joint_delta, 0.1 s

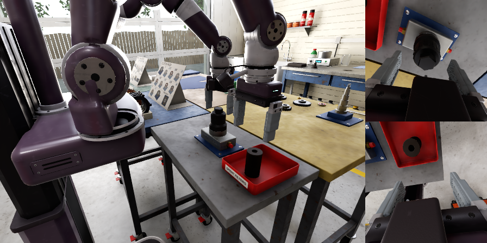R joints 14 12 24 111 1 34 -14, 385 -267 193, 0 1 -100, -1 -100 -1, 91. L joints -28 33 24 78 0 45 -140, 466 -22 160, 0 0 -100, -22 98 0, 94. Torso joints 818. Base. Camera 40 -571 407, 40 82 -40, 89 -45 -5

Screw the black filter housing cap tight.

R500499500501500500501500 L508429491543500541494500 B500500500
